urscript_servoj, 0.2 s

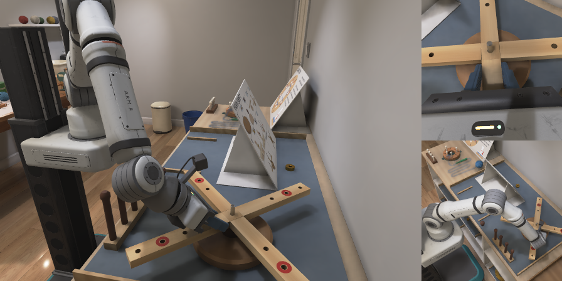R joints 47 51 94 -119 -55 -135, 573 -316 81, 53 48 -70, 67 -74 -1, 35. Torso joints 522. Base. Camera 663 -793 480, -20 90 -39, 98 21 -1
servoj([0.8209, 0.8841, 1.6383, -2.0785, -0.9627, -2.3483])
rq_move(173)
set_torso([0.522])
set_base([0.000, 0.000, 0.0000])

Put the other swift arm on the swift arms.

servoj([0.8222, 0.9003, 1.6010, -2.1179, -0.9976, -2.3448])
rq_move(200)
